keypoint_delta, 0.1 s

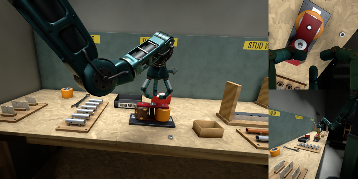R 104 198 552, 0 100 0, -10 0 -99, 31, tips 0 -24 136, 20 12 136, -21 12 136. Base. Camera 335, 1 28 96, 100 -4 0

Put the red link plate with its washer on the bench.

R496500507496500502499500502t500501500i500499500m500500500 B500500500
